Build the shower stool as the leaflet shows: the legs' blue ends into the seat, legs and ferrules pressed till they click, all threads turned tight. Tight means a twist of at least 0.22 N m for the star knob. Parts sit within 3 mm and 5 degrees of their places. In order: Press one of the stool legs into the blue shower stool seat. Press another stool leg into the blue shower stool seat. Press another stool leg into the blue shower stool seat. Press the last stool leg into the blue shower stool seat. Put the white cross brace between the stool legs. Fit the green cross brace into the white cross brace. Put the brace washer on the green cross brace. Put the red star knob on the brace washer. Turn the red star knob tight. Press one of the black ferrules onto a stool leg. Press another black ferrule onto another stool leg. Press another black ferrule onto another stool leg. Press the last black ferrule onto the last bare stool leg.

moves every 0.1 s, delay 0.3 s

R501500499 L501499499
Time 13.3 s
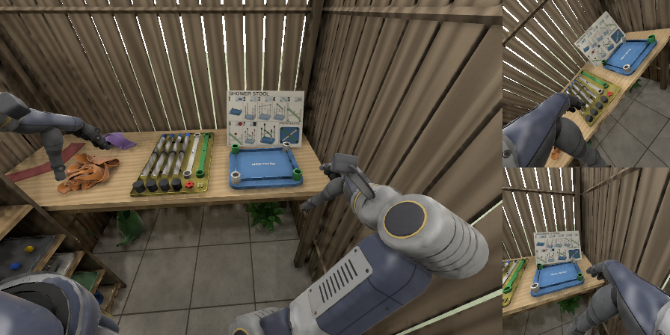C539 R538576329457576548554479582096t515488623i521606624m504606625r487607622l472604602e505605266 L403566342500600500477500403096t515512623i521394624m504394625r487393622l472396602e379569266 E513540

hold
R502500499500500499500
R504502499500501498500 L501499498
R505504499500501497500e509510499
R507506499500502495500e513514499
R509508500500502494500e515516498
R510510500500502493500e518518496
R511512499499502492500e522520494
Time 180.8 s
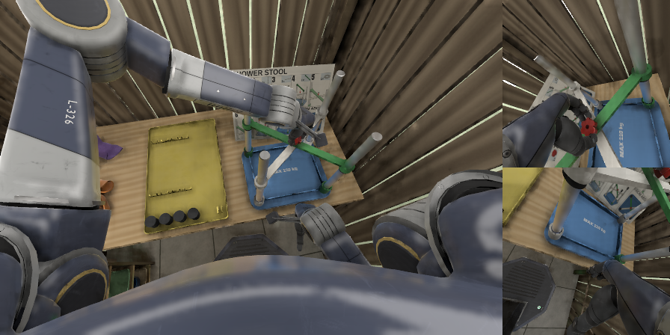C563 R538659275502592460517539591096t515488623i521606624m504606625r487607622l472604602e570604202 L536624338499600500424499435028t516475624i523432625m506432625r491460559l479460554e448533316 E494564

L500499499501530500500r499499499e483561503
L499499499501534499500m500504499l500499499e494561499
L499499499500536499500r500498499e507555496
L499499499501541500500e524544495
L499501498501546501500t499492498i500504499
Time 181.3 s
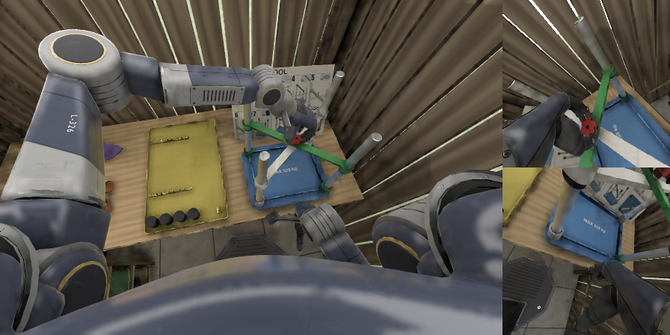C563 R539659275502592460517539591096t515488623i521606624m504606625r487607622l472604602e571604202 L536624338499600500402499482028t516475624i524432625m506432625r490459557l479459551e437554318 E494564

L500500498500534500500t499497499i500502499m500502499r500501500
L500499498t500501500i500499500m500499500
Lt500502500i500498500m500498500
L498499499501497500500t500503500i500497500m500496500
L499499499501487500500t500504500i500496500m500496500
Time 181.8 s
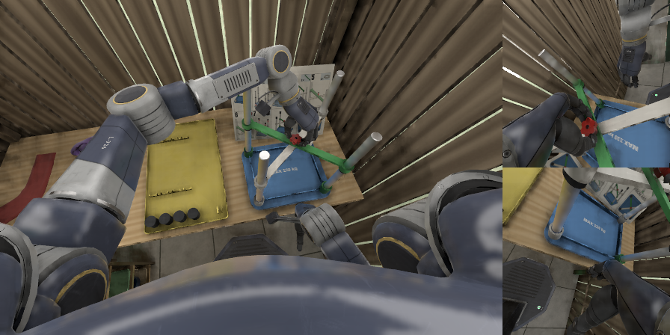C563 R538659275502592460517539591096t515488623i521606624m504606625r487607622l472604602e570604202 L536624338500600500414500551029t516476624i524432625m507432625r490458556l478458551e449572316 E494564

L499499499500476500500t500505500i500494500m500493500r500502502l500502502
L499500499500466500500i500495500r500501506l500502505e472497500
L499500499500460500500t499503500r500501505l500501504
L499499499500460500500l500500503
L500499499500461500500r500499504e487490500
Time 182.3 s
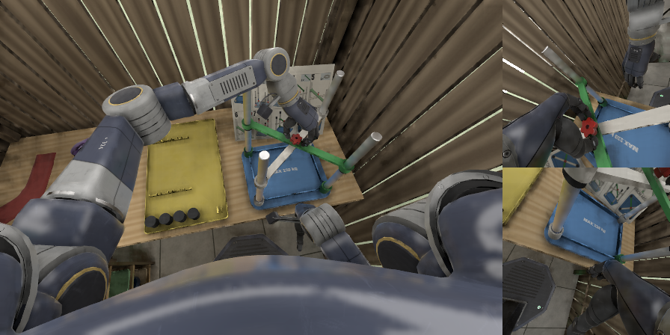C563 R538659275502592460517539591096t515488623i521606624m504606625r487607622l472604602e570604202 L536624338500600500406500535039t516481624i524427625m507427625r490459557l478459551e444573316 E494564

L500499498500462500500l500500502e495506498
L501499498500460499500e505524495
L500499500500457500500r500500502
L499499500500455500500l501500502
L499500500501454500500t500497500i500503500m500504500l501501502
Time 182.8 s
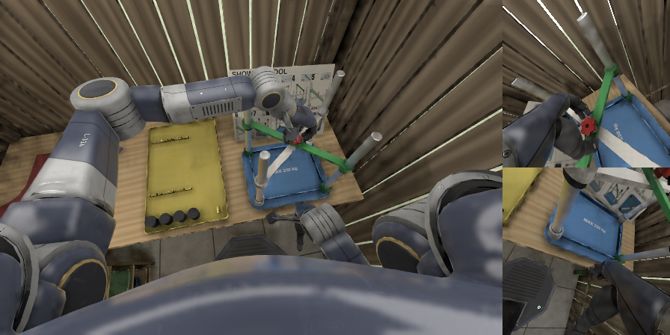C563 R539659275502592460517539591096t515488623i521606624m504606625r487607622l472604602e571604202 L536624338499600500407499464045t515483624i524424625m507423625r490459564l478460556e435570316 E494564

L500500500500453501500t500495500i500504500m500505500
L500500500500453501500i500505500m500505500
L499500499500457501500t500496500i500504500m500505500e541500497
L498500498500464501500t500496500i500504500m500505500
L498499498500475501500t500496500i500504500m500505500
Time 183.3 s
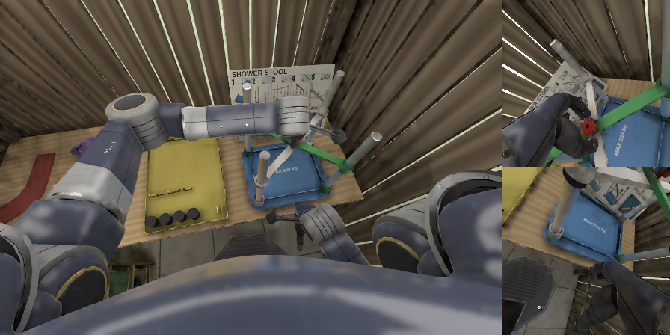C563 R539659275502592460517539591096t515488623i521606624m504606625r487607622l472604602e571604202 L536624339500600499464500407040t515481624i524426625m507426625r490459566l479461559e447576315 E494564

L498500498500487501500t500496500i500504500m500501500
L499500499500494501500t501501500i500504500
L499500499500500501500t501496499i499500500m500503499
L499500499500519500500t501490498i499502499m499506498r500500498l500499499
L499500499500540500500t502486497i499504499m499507498r500500497l501500497e461498507
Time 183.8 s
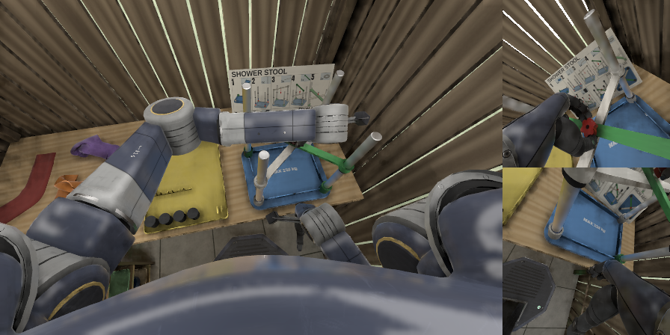C563 R538659275502592460517539591096t515488623i521606624m504606625r487607622l472604602e570604202 L536623339500600500519500402031t514477625i524432625m507431626r490459566l479461559e462577313 E494564

L499500498500550500500i499505499
L499500498500551500500t500487497i499506499m500506498r500500497l501500497e454498502
L499500498499549499500i499507498m500507498r500500497
L499499498499547499500l500500498e467491500
L500499498500544499500t499488497r500500497l500500498
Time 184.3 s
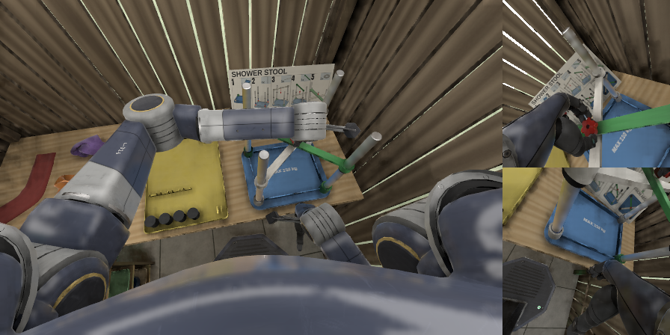C563 R538659275502592460517539591096t515488623i521606624m504606625r487607622l472604602e570604202 L536624339499600500473500404028t516475624i524432625m506432625r490459563l479461557e450576315 E494564

L500500499500541499500e487494500
L499499499500539499500t499487497r500499497l500499498
L499499499500539500500
L500500499500540500500
L500500498500542500500t499487497r499499498l500499499
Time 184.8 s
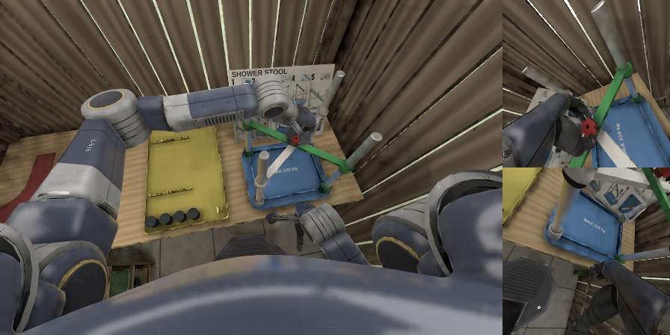C563 R538659275502592460517539591096t515488623i521606624m504606625r487607622l472604602e570604202 L536624339499600500409499458028t515475624i523432625m506432625r491460559l479461554e435573315 E494564

L499500498500545500500
L499499498500542499500t499492498i500504499m500504498r500499499
L500499498500525499500t500498500i500501500m500501500r501500501l500501501e523493502
Lt500501500i500499500m500499500r501501501
Lt500502500i500497500m500498500r500501501
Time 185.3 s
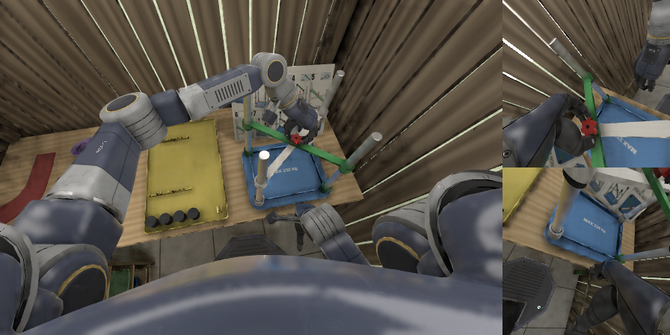C563 R538659275502592460517539591096t515488623i521606624m504606625r487607622l472604602e571604202 L536624339499600500406499533028t515475624i523432625m506432625r490458557l479459552e445576315 E494564

Lm500498500
hold
Li500501500
Li500501500
Li500500501m500498500r500500502l501500502
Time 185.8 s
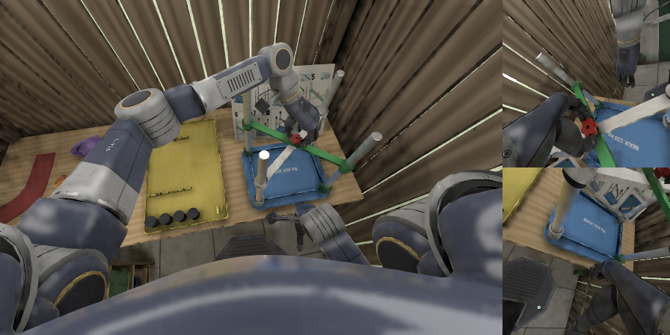C563 R538659275502592460517539591096t515488623i521606624m504606625r487607622l472604602e570604202 L536623338500600500415500553033t515478624i523430625m506430625r491459558l478460553e450574316 E494564

Li500499500r500500504l500500503
Li500499500r500501503l500501503
L499499499500496500500t500505500i500494500m500495500l500500502
L499499499500484500500r499500502l500500502
L498500499500471500500r500500502
L498499500501463500500r500500502l500500502
L498499499501459500500r500500502e472494499
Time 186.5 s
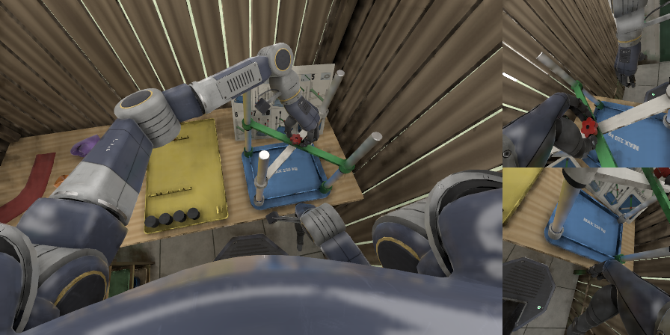C563 R538659275502592460517539591096t515488623i521606624m504606625r487607622l472604602e570604202 L536623338500600500414500551036t515479624i524428625m506427626r491460561l478461556e449574316 E494564

L499499498500459500500r500500502l501500502e480495499
L500500498499460499500r500500502e491512495
L501500498500459499500r500500502e503532489
L500499500500455500500e515537487
L500499500500452500500t500495500i500505500m500505500
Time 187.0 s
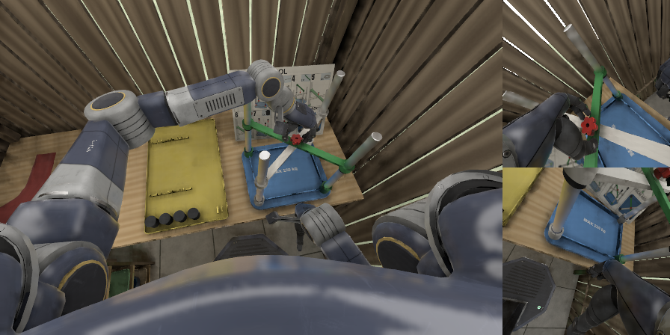C563 R539659275502592460517539591096t515488623i521606624m504606625r487607622l472604602e571604202 L536624339499600501401499486044t515483624i524424625m506424626r490460564l478461558e436575315 E494564

L499500500500450501500
L499500500500451501500i500505500m501505500
L499500499501456501500t500496500i500505500m501505500
L499500499501464501500t501501500i500505500m500505500
L499500499500477501500i500501500m500506500e523496500
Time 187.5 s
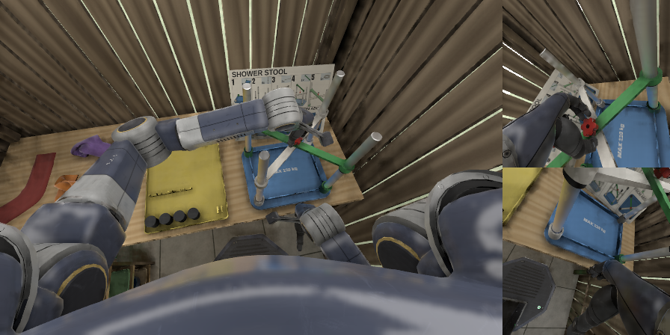C563 R539659275502592460517539591096t515488623i521606624m504606625r487607622l472604602e571604202 L536624339500600499444500417037t515480624i524427625m506427626r490460566l479460559e444588311 E494564

L498500498499488501500t501500500i500501500m500501500
Lt500494499i500503499m500503498r500500499
L498500498500505501500t500490499i499505499m499505498r500500497l500500498
L499500498500527500500
L500500498500546500500t501491499i499505499r500500497l501500497e460501502
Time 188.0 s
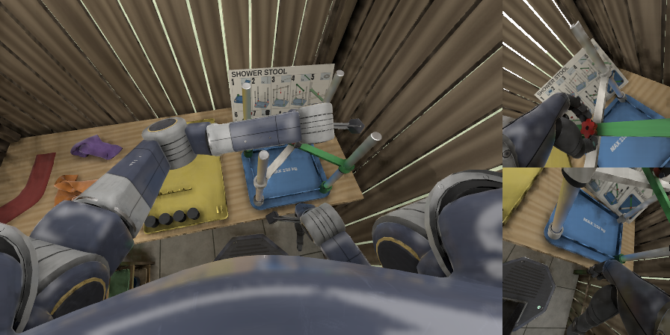C563 R538659275502592460517539591096t515488623i521606624m504606625r487607622l472604602e570604202 L536623339500600500497500400033t515479624i524431626m507432626r490460566l479460559e457587310 E494564

L499500498500552500500t500491498i500506499m500505498r500500497
L499500498500552500500t500489498m500506498r500500497l501500498e464493502
L499500498500549499500t499488497i499508498m500507497r500500497l500500498e472489503
L499500499500545499500i499508498r500500497l500500498
L499500499500544499500l500500498
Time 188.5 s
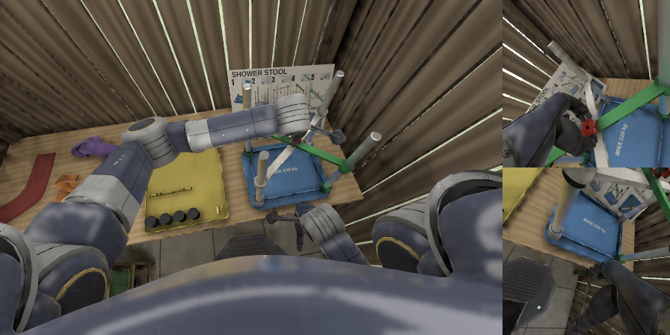C563 R538659275502592460517539591096t515488623i521606624m504606625r487607622l472604602e570604202 L536624339499600500445499417029t516476624i523432625m506433625r490460562l479460556e444588311 E494564

L498499499500544499500m500506498r500499497l500499498
L498499499500545500500
L499500499500547500500
L499500499499547499500t499491498i499506498m500505498l500499499
L499499499499531499500t500496499i500502499m500502499l500500499
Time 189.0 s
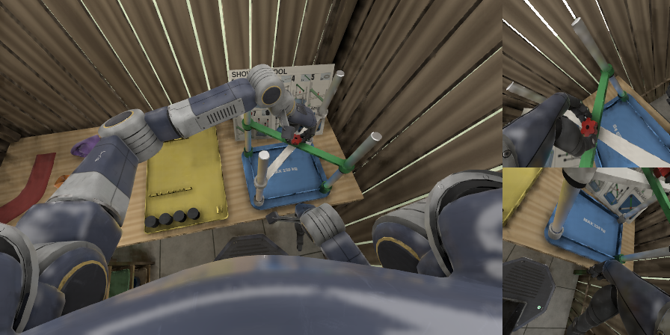C563 R538659275502592460517539591096t515488623i521606624m504606625r487607622l472604602e570604202 L536624339499600500401499487028t516475624i524432625m506433625r491460558l479460553e438584312 E494564

Lt500501500i500499500m500499500r500500501l500500501
Lt500502500i500498500m500498500l500501501
L499499499500496500500t500503500i500497500m500496500
L499499499500484500500t500504500i500496500m500496500e485502500
L499500499500471500500t500506500i500493500m500493500r500500502l501501502
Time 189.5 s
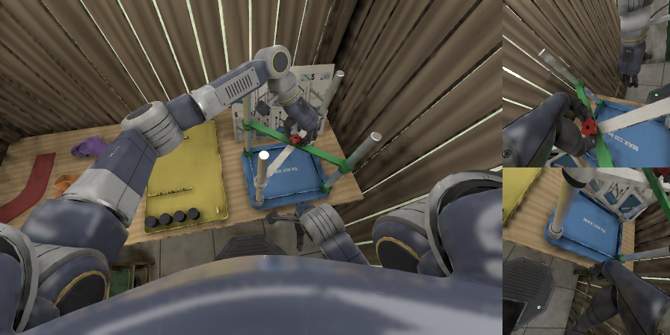C563 R538659275502592460517539591096t515488623i521606624m504606625r487607622l472604602e570604202 L536624338500600500412500548030t516477624i524432625m506432625r491459557l478459552e450580314 E494564

L499500499500462500500t499504500r500500504l501502503
L499499498500457500500r500501503l500501505e477511493
L500499498500454500500l500500504e489523488
L500499498501453500500r499500502e504534483
L500499499501451500500r499500502l500500502
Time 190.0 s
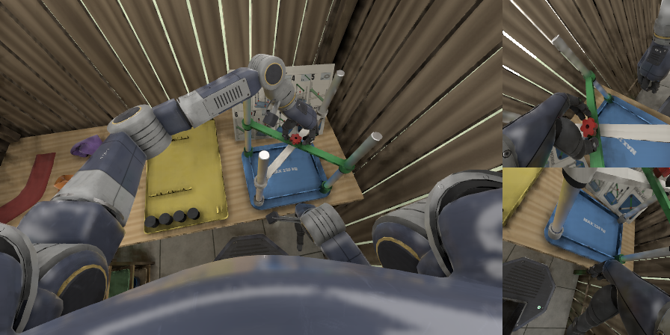C563 R538659275502592460517539591096t515488623i521606624m504606625r487607622l472604602e570604202 L536624339499600500401499511043t516483624i524424625m506424625r491459560l479461555e441582313 E494564

L500499500500450500500
L500500500500449500500t500495500i500504500m500505500r500500503
L499500500500448501500
L499500499500449501500i500504500
L499500499500454501500t500496500i500504500m500505500e541494499
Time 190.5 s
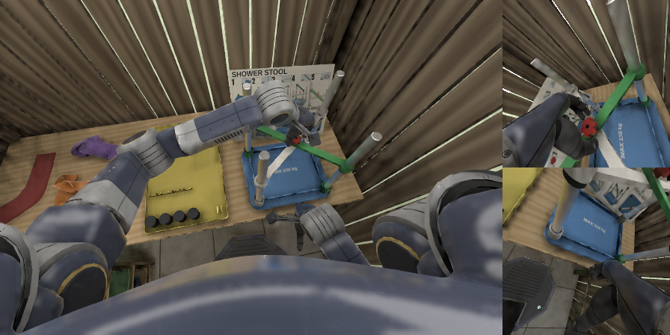C563 R538659275502592460517539591096t515488623i521606624m504606625r487607622l472604602e570604202 L536624339500600500429500430045t515483624i524423625m506423625r490460563l478461559e443594307 E494564

L499500498500464501500i500504500
L499499498500477501500t500497500i500504500m500505500
L499499498500489501500t500497500i500504500m501500500
L498499499500496501500t500501500i500504500
L498500499500506501500t501498500i500501500m500502499
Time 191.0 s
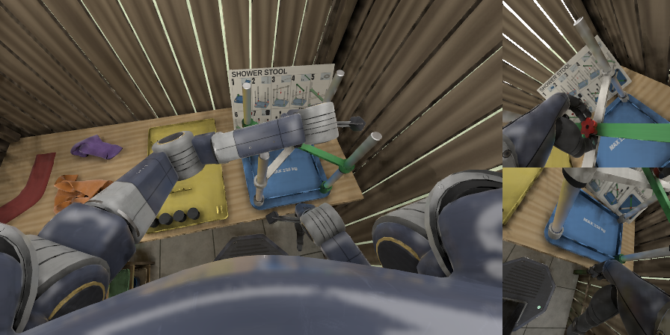C563 R538659275502592460517539591096t515488623i521606624m504606625r487607622l472604602e570604202 L536624339501600500507499400032t515477624i524430625m506430625r490460566l478461559e461593306 E494564

L499500499500526500500t501492498i499502499m499505498r500500499l501500499
L500500498500543500500t501486497i499504499m499507498r500500497l501499497e460505504
L499500498500549500500t500486497i499506499
L498500499500550500500i499506499r500500497
L499500499500551499500t499488497i499507498m500506498r500500497l501500498e465498502
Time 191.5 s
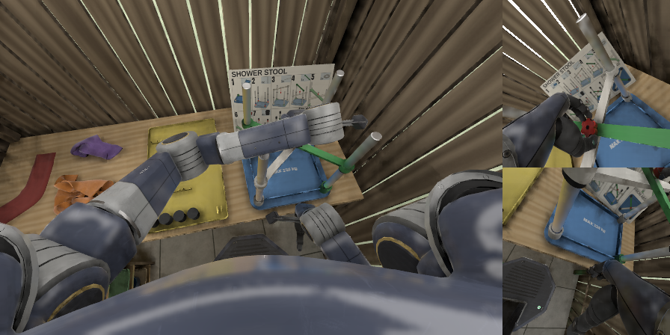C563 R538659275502592460517539591096t515488623i521606624m504606625r487607622l472604602e570604202 L536624339500600499500499400030t515477624i524432625m506432625r490460565l478461559e460594306 E494564

L499500499500550499500t498488497l500500498
L499499499500549499500r500500497l500500498
L499499499500548500500m500506499r500499497l500500498
L499500500500548500500
L499500500499548499500r500499498l500499498
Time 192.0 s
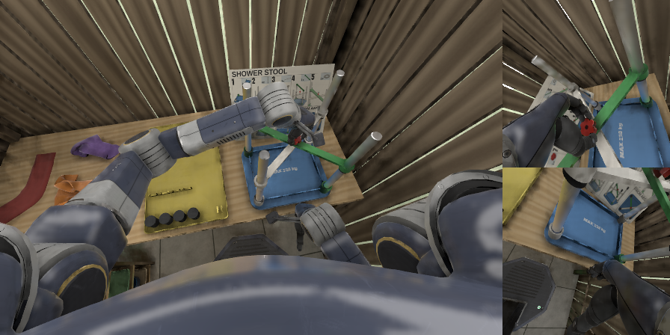C563 R538659275502592460517539591096t515488623i521606624m504606625r487607622l472604602e570604202 L536624339499600500420499440027t516474624i523432625m506433624r490460561l479460555e441593308 E494564

L499500499499549499500
L500499499500545499500t498491498i500505499m500504499
L500499499500527499500t500497500i500501500m500501500l500501501
L500499499499510499500t500501500i500499500m500499500r500500501
Lt500502500i500497500m500498500
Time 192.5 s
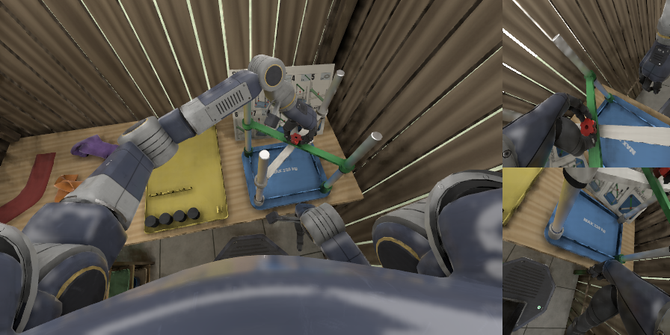C563 R538659275502592460517539591096t515488623i521606624m504606625r487607622l472604602e570604202 L536624339499600501403499525027t516475624i523433625m506433625r490459558l478459552e446587311 E494564

Lm500498500
hold
hold
hold
Le498495502
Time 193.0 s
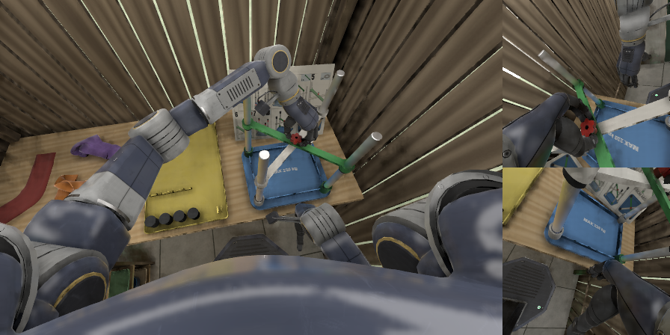C563 R538659275502592460517539591096t515488623i521606624m504606625r487607622l472604602e570604202 L536624338500600500412500548032t516477624i524430625m506431625r490459558l478460553e452584312 E494564

Le495488505
Le493483507
Le494480508
Le494479507
Le495479506
Lt499500499e497479506
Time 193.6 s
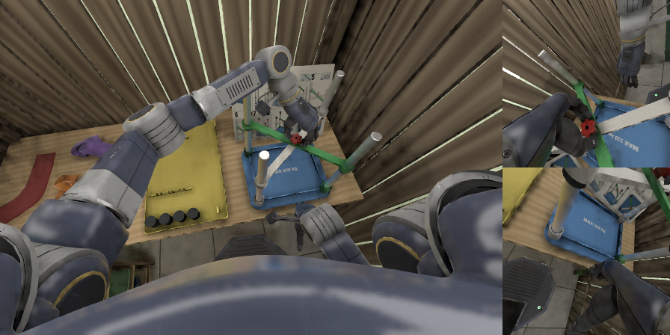C563 R538659275502592460517539591096t515488623i521606624m504606625r487607622l472604602e570604202 L536624338500600500412500548033t516478624i524429625m506431625r490459558l478460553e450580314 E494564

Le498479505
hold
Lt499500500
hold
hold
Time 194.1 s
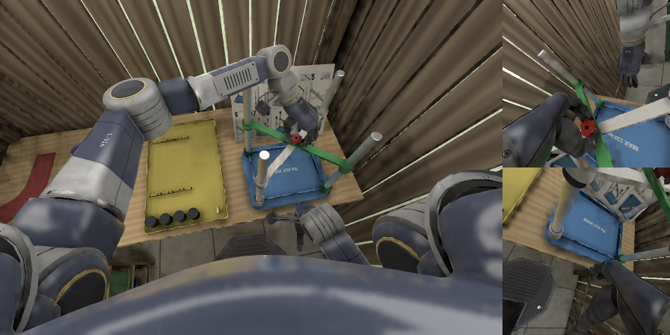C563 R538659275502592460517539591096t515488623i521606624m504606625r487607622l472604602e570604202 L536624338500600500412500548033t516478624i524429625m506431625r490459558l478460553e448568317 E494564

L499500499501487500500t500505501i500495500m500493500r500500502l501500502e487495501
L499500499501473501500t499507501r500501504
L499499499500465500500t499505501i500495500m500494500r500501504
L499499499500462499500t500502500r500500504l500500502e479474501
L499499499500464500500r500499503
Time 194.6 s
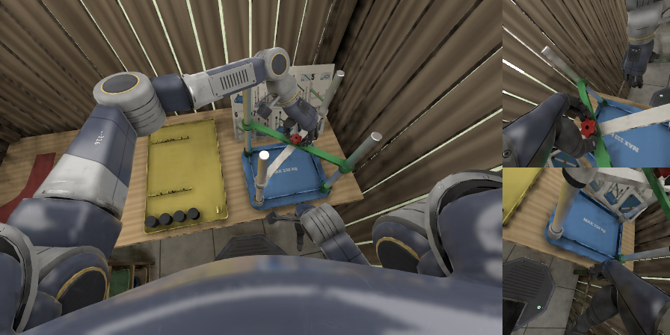C563 R538659275502592460517539591096t515488623i521606624m504606625r487607622l472604602e570604202 L536624339500600501407499536038t515480624i524427625m506427625r490459559l479460554e445567318 E494564

L499499498500468500500t500499500r500500502l500500502
L501499498500470499500r500500502l500500502e507465500
L500499499500471499500
L500500499499470500500l500500502e509490500
L500500499499469500500e506516502
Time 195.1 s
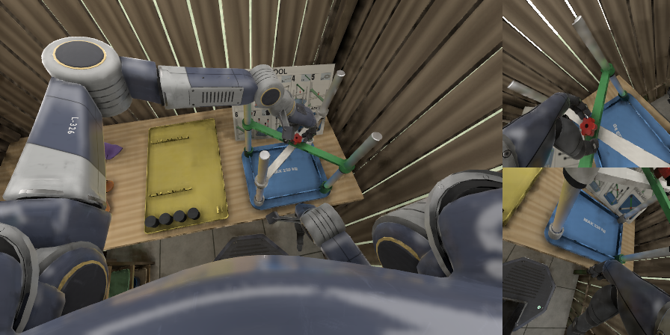C563 R539659275502592460517539591096t515488623i521606624m504606625r487607622l472604602e571604202 L536624339499600501404499473045t515484624i524424625m506423625r491460565l479461557e437553318 E494564

L499499499500467500500
L499498500501461500500
L500499500501455500500t500494500i500504500m500505500
L501500499500453500500e539508499
L500500499500454500500i500504500m500505500
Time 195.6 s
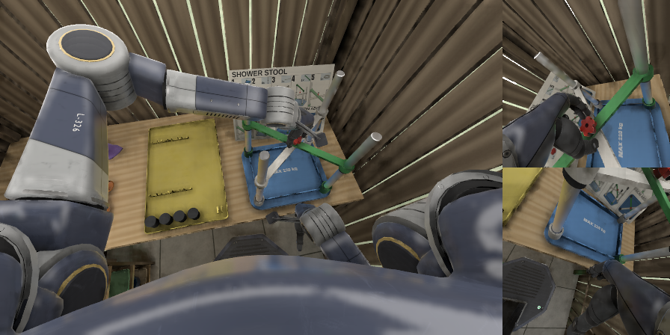C563 R539659275502592460517539591096t515488623i521606624m504606625r487607622l472604602e571604202 L536624339499600500435499424045t515483625i524424625m506423625r490460566l478461560e442549318 E494564

L499499499500458501500t500495500i500504500m500505500e541504494
L498499498500466501500t500500499i500504500m500505500
L498499498500478501500t500501500i500504500m500505500
L498500498500489501500i500504500m500500499
L498500498500496500500i500504500
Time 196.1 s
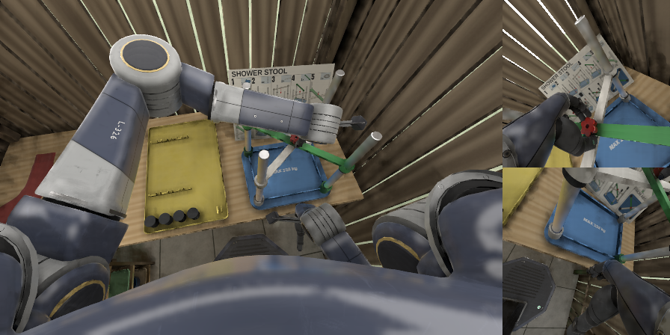C563 R538658275502592460517539591096t515488623i521606624m504606625r487607622l472604602e570604202 L536623339500600500511500401032t515477625i524429625m506430625r490460566l478461560e461552317 E494564

L499500498500505500500i500502500m500499500
L500500499499524500500t501494499m500504500
L500500498499541500500t501489498i499504499m500507499r500500497l501500498e464491507
L498499498500547500500t501485497i499506499m500508498
L498499499500548500500i499507498l501500497e458493503
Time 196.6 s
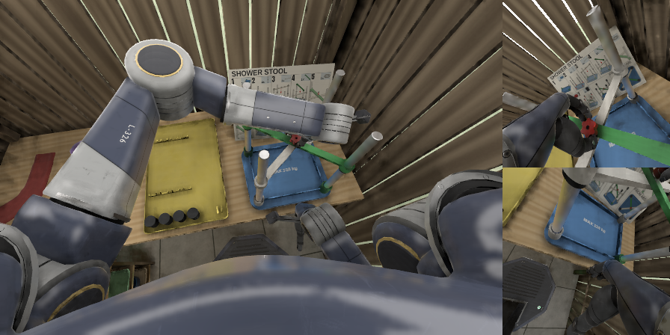C563 R538658275502592460517539591096t515488623i521606624m504606625r487607622l472604602e570604202 L536623339500600500518500402032t515478625i524432626m506431625r490460566l478461560e466553316 E494564

Re500502500 L498499499500548499500t498488497r500500497
L498499499500545499500t498487497i499508498m499508498l500500498
L499499499500539499500i499507498r499500497l500500498e478496499
Re500500500 L499499500500534499500m500508497r499500497l500500498
L499499500500532499500
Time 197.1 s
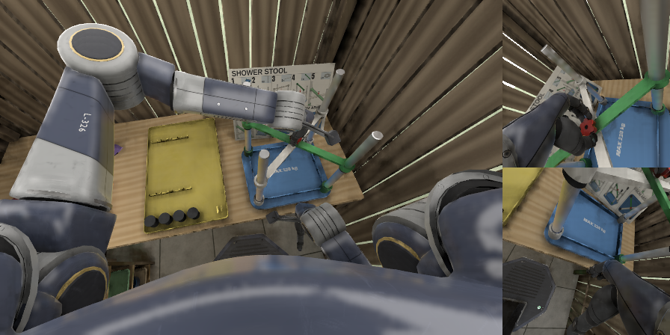C563 R538658275502592460517539591096t515488623i521606624m504606625r487607622l472604602e570605202 L536624338499600499437499423026t517474624i524433625m507433625r491460562l479461556e445550319 E494564

L499499500500531499500i499505499r500499497l500499498
L499499500500531499500
L499499500500532499500e501538498
L499498500501536500500t498487497r500499499l500499498e509548495
L499499500500541500500t498488497m500507498
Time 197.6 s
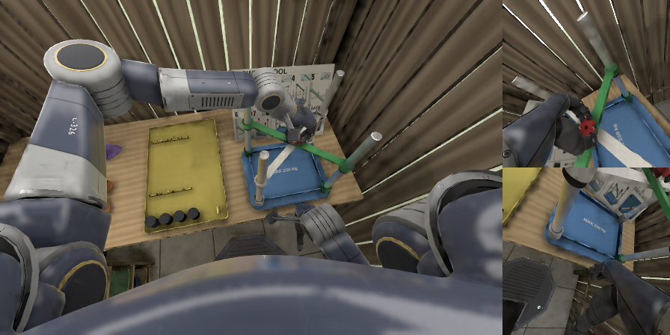C563 R538659275502592460517539591096t515488623i521606624m504606625r487607622l472604602e570604202 L536624338499600500403499474025t516475624i524435625m506434625r490459558l478460553e437554318 E494564

L500499499499531499500t499494499i500502499m500503499l500500499
L500499499500513499500t500501500i500499500m500499500r500501501l500501501
Lt500502500i500498500m500498500
Lt500503500i500497500m500497500
Lt499503500i500497500m500497500
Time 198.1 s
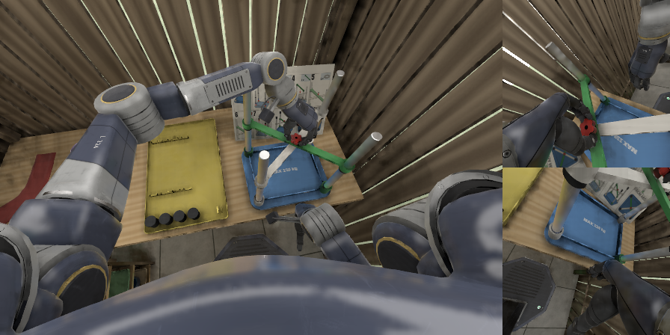C563 R538659275502592460517539591096t515488623i521606624m504606625r487607622l472604602e570604202 L536624338500600500406500533026t517475625i524435625m506434625r490458557l478459551e443571317 E494564

Li500497500
Lt499500500m500498500l501500501
Li500498500m500498500r500500503l501501502
Ll501501505
hold
